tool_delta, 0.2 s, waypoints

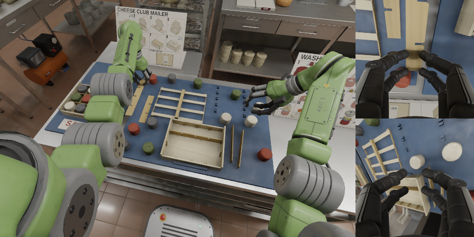R 294 509 406, -45 87 23, 77 50 -40, 24, tips 18 -20 147, 18 20 146, -18 20 146, -18 -20 146. L -189 601 639, -1 100 1, -99 -1 16, 16, tips 18 14 146, 18 -18 147, -18 -19 147, -18 16 147. Base. Head 12 56. Camera 688, 0 83 56, 100 0 0

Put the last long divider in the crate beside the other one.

R500500500500500500499t500500500i500500500m500500500r500501500 L501501500500500500485t500493498i500516494m500515494r500484493 B500500500 E501500
